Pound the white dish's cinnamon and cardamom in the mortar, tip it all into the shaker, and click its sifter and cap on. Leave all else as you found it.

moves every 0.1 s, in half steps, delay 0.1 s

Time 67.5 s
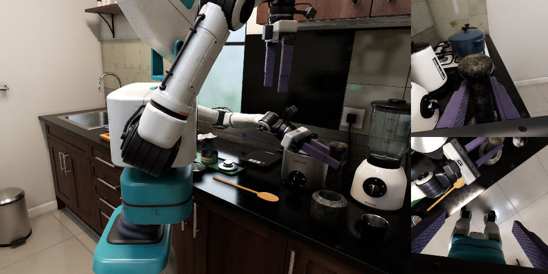C517 R552524447500600500505500400128e510478387 L606577442570532436432501426039e520569548

L495696507505500507500e463586487
L498546502502500500500e490520499
L500352498498498498500e529430512
L503340492497500496500e533426508
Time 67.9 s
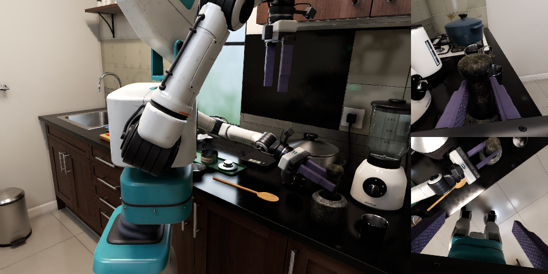C517 R551524447500600500505500400128e510478387 L606597443570533437433500426039e516579547

L497428494e514468502
L500490500e498502502
Le498502502
hold
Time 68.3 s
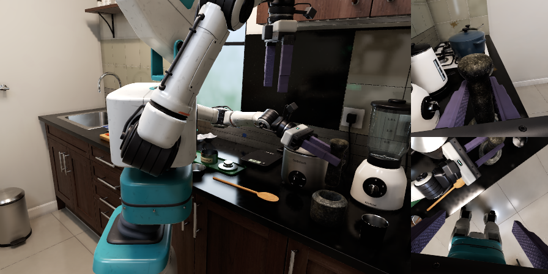C517 R552524447500600500505500400128e510478387 L607577442570531436433500426039e520569548

hold
hold
L500496500498500498500
L500498500
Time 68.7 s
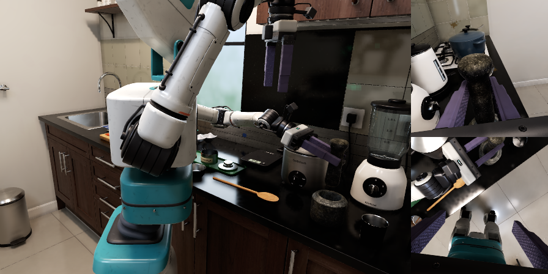C517 R552524447500600500505500400128e510478387 L607577442571531436433500426039e520569548

L498500498502502498500
L498568502504502500500
L497686510503500508500e465580490
L495642507e473560493
